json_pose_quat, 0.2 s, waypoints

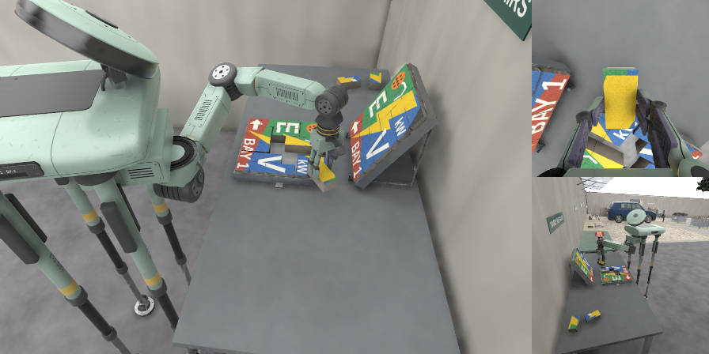R 657 66 114, 0 0 -100, -95 -30 0, 51. Base. Camera 387 -690 858, 8 70 -71, 99 -13 -2
{"arm": {"position": [0.657, 0.066, 0.114], "rotation": [0.000, -0.807, 0.590, -0.002], "gripper": 0.051}, "base": [0.000, 0.000, 0.000]}

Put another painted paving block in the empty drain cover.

{"arm": {"position": [0.656, 0.130, 0.114], "rotation": [0.002, -0.906, 0.423, -0.001], "gripper": 0.043}}
